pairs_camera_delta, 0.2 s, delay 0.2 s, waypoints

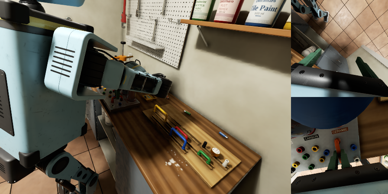R -191 -2 905, -12 85 51, 54 48 -69, 10. L -724 -238 919, -11 86 50, -90 -29 31, 110. Base. Camera 538, 12 -86 -50

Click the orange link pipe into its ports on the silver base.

R: position x=+0 y=+0 z=+0 rotation rx=-0.3 ry=+0.4 rz=+0.2 grip=+21 | L: position x=+0 y=+0 z=+1 rotation rx=+0.2 ry=-0.1 rz=+0.5 | base forward=+0 left=+0 turn_left=+0.0
